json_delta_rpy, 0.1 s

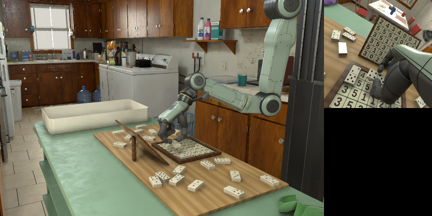R 547 73 59, -5 13 -99, 98 22 -2, 11, tips 22 35 129, 24 75 131, 8 54 76, -14 52 67. Camera 816 1125 446, -20 -95 -22, -98 21 0

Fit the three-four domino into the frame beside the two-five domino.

{"arm": {"position": {"x": 0.4, "y": 5.3, "z": -3.7}, "rotation": {"roll": 0.1, "pitch": 0.0, "yaw": 1.3}, "grip": 0.00}}
